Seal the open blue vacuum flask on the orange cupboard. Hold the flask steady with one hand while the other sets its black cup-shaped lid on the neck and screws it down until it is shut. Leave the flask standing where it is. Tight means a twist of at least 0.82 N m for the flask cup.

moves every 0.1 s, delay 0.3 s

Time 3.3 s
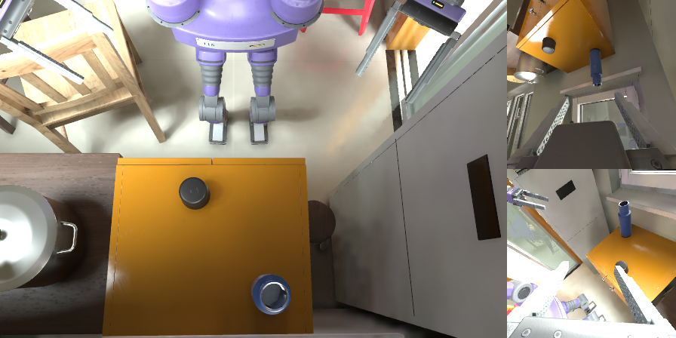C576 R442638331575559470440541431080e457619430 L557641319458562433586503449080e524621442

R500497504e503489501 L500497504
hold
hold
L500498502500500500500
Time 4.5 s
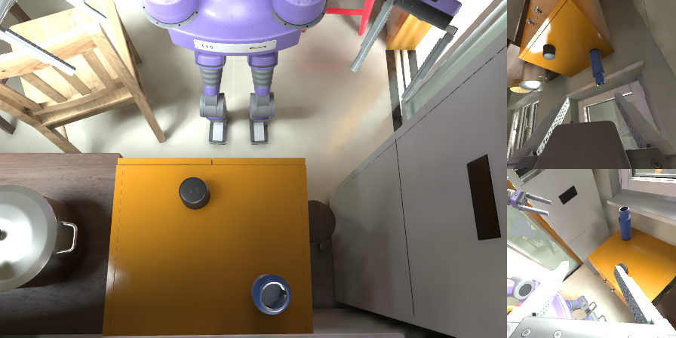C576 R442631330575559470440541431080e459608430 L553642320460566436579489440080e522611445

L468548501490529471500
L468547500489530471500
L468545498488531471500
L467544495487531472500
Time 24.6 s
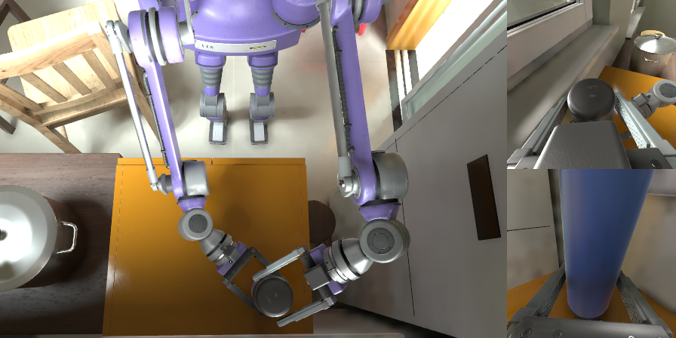C576 R518732232572526435433500426073e462656351 L511691234429554454446499584080e546640361

L503499498500471499500
L503499498500477499500
L503500499500480500500
L502500499500482500500
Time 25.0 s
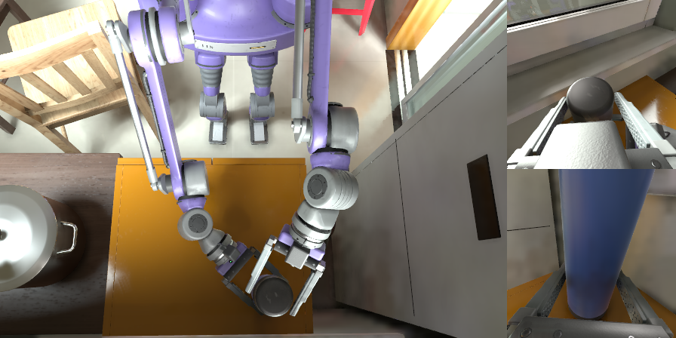C576 R518732232572526435433500426073e462656351 L513691234465554423409500541080e539624378

L502500499500483500500
L502500500500482500500
L503501500500480500500
L503501500500477500500
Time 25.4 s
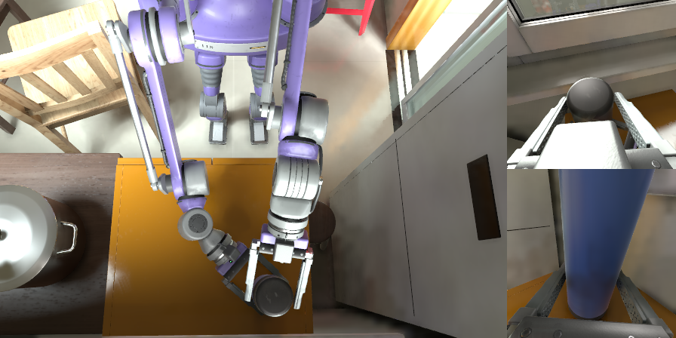C576 R518732232572526435433500426073e462656351 L514690233489554416401500513080e534622381

L504500500500473500500
L504499500500467500500
L505499501500460500500
L504499502499459499500
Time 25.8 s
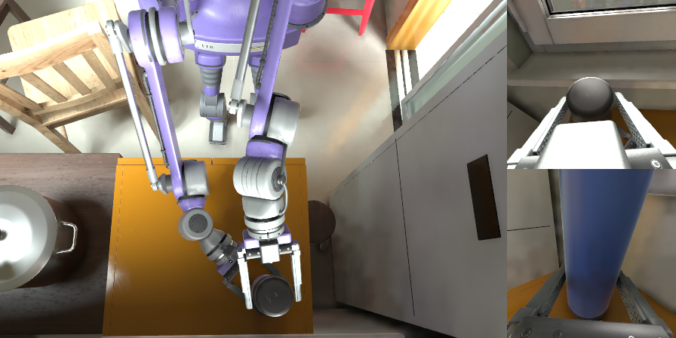C576 R518732232572526435433500426073e462656351 L515691233515554417402500482080e530623380

L503500503499464499500
L502500503500475500460
L501500502500488500460
L501500501500497500460
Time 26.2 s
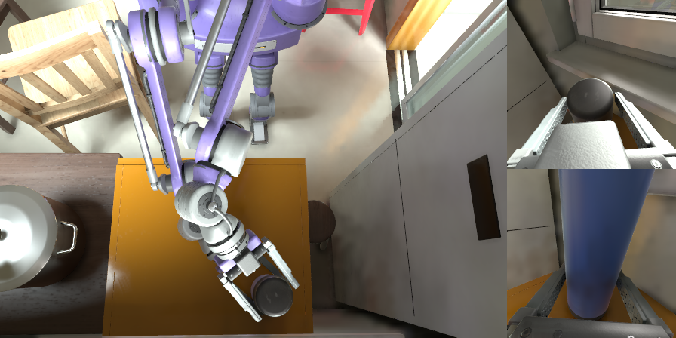C576 R518732233572526435433500426073e462656351 L516690234553554434422500437080e519634369

L501501500500500500460
L501500500500500500490
L500500500500500500490
L500501499500506500490
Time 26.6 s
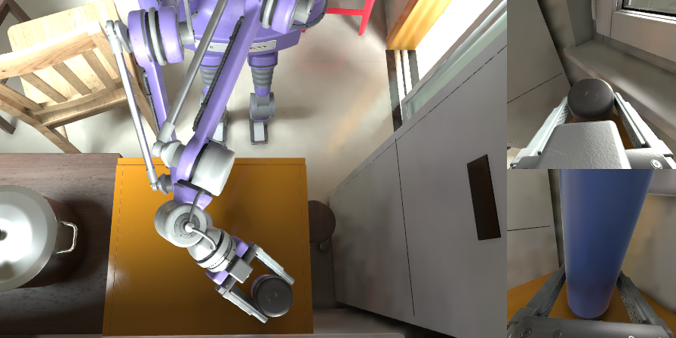C576 R518732232572526435433500426073e461656351 L517690234567554448439500421073e514644362

L499501497500520500500
L498501497500533500500
L497502497500543500500
L496502498500544500500
L496502499500537500500
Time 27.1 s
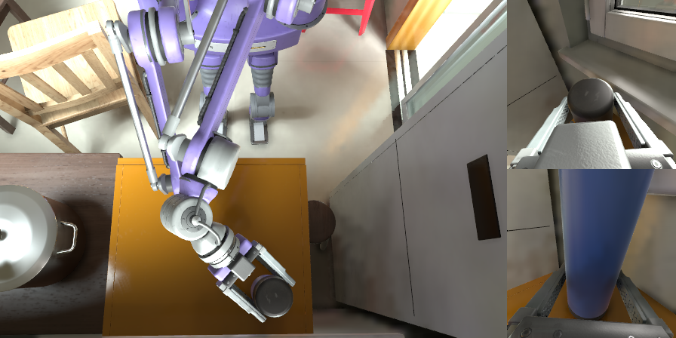C576 R518732232572526435433500426073e462656351 L516690234563554444433500426073e517638366

L497502499501529500500
L497502499501524500500
L497502499500521500500
L498502499500519500500
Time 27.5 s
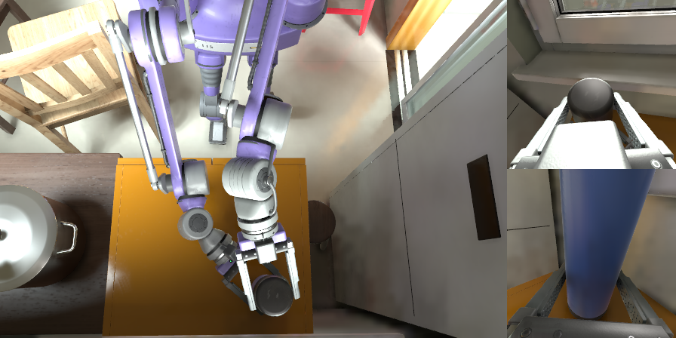C576 R518732233571526435433499426073e462656351 L515690234514553417401499483073e529623380

L498502499500519500500
L497503499500521500500
L497503500500522499500
L497503500500524500500
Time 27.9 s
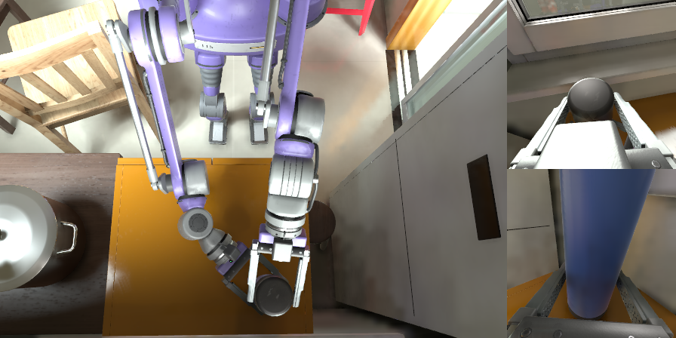C576 R518732233571526435433499426073e462656351 L514690233487553416401500515073e534622381

L497503500500524500500
L497502500500521500500
L497502500500518500500
L497502500500517500500
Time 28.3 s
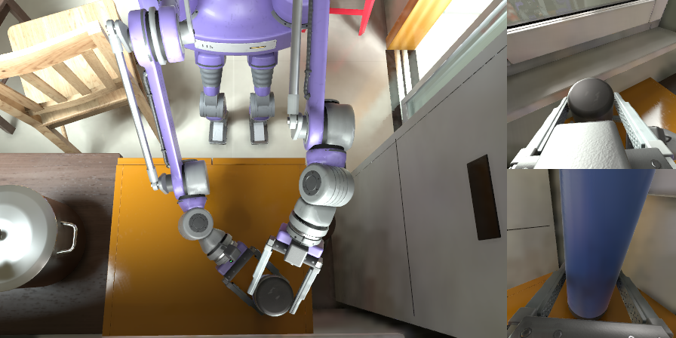C576 R518732233571526435433499426073e462656351 L513690234461553425411500546073e539624378

L497502501500518500500
L497502501500519500500
L497502501500517500500
hold
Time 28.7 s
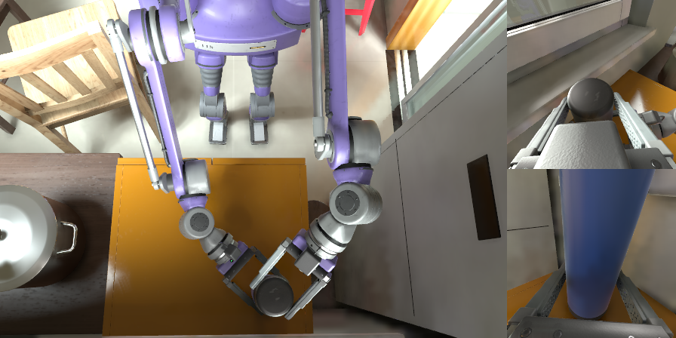C576 R518732232570527434432499427073e462656352 L513690234443553437426499567073e542628372

hold
hold
L498502501500502499500
R500500501501496499510 L498501501500499500510
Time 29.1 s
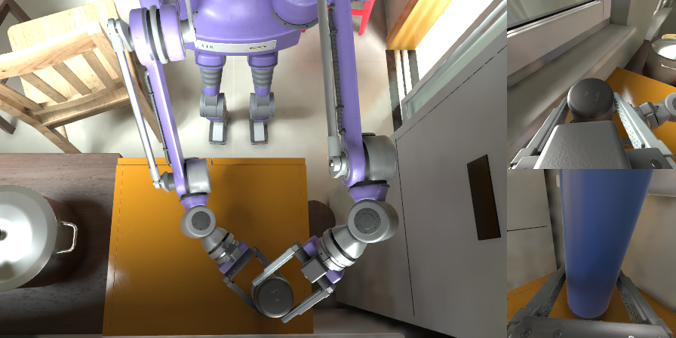C576 R518732232569526433430499428073e462656352 L512690234434553447437499578073e544633367

L499501500500499500500
R500500500501498500500 L499501500
hold
R499500501 L500499501
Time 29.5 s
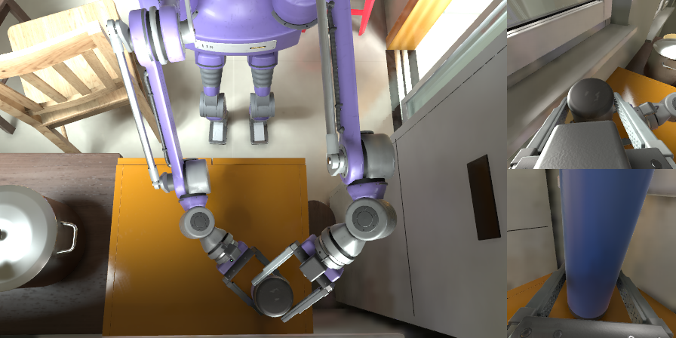C576 R518732232570526434431499427073e462656352 L512690234435553446436500577073e544632368

R492497507 L506495506
R484494514 L512490511
R478492519 L516485515
R476491522 L518484518
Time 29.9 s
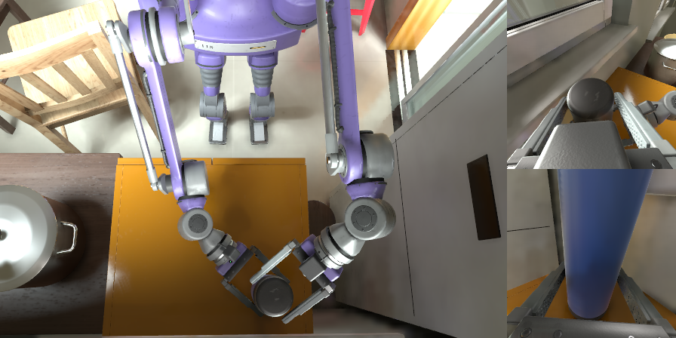C576 R518732233572526435433500426080e461656351 L512690234435553446436500577080e544632368

R476489524 L518484521
R478487526 L515484525
R480484533 L512484533
R480481539 L510484539
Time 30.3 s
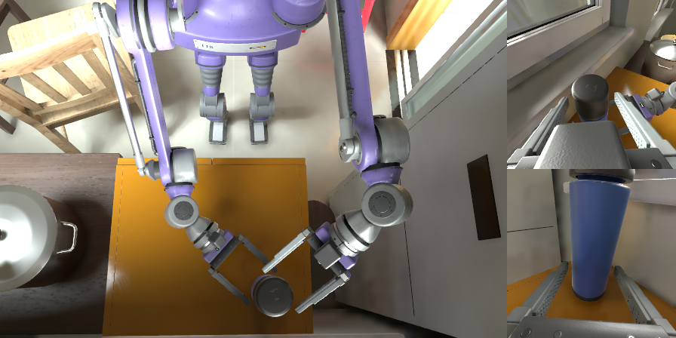C576 R510729240572526435433500426080e457649355 L519685240435553446436500577080e546627374

R481479541 L508484541
R482480538 L507486538
R487485529 L505489528
R491490519 L504493518
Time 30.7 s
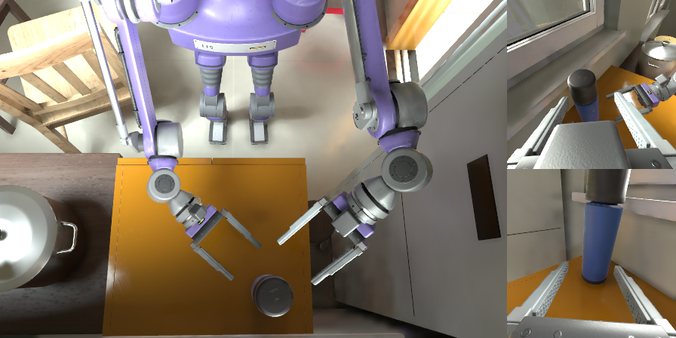C576 R501722255572526435433500426080e453637363 L525678254435553446436500577080e546619386

R496496509 L502497509
R499499503
R500500500
hold
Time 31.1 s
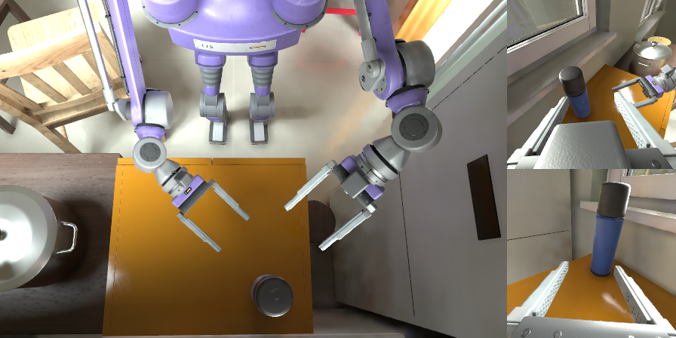C576 R495716267572526435433500426080e451628373 L527673266435553446436500577080e545613398

hold
hold
hold
hold
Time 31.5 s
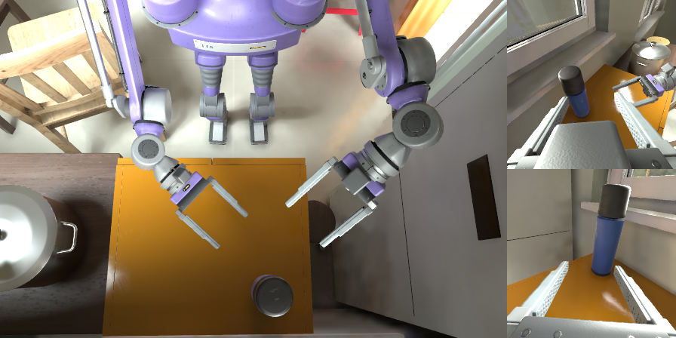C576 R494715269572526435433500426080e451627373 L528673268435553446436500577080e545613399

hold
hold
hold
hold
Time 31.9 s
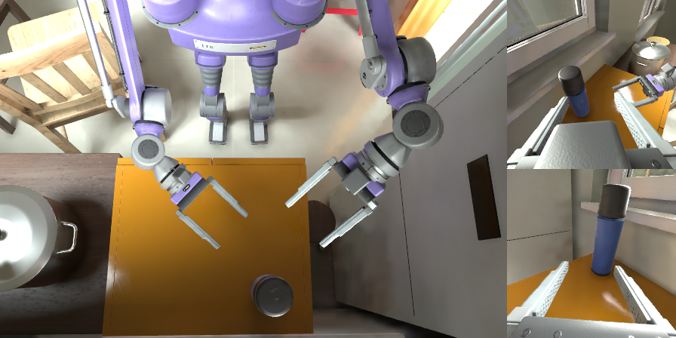C576 R495715269572526435433500426080e451627373 L528673267435553446436500577080e545613399

hold
hold
hold
hold
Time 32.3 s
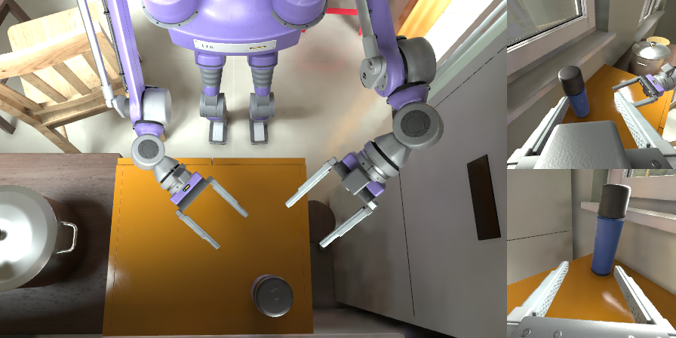C576 R495715269572526435433500426080e451627373 L528673267435553446436500577080e545613398

done
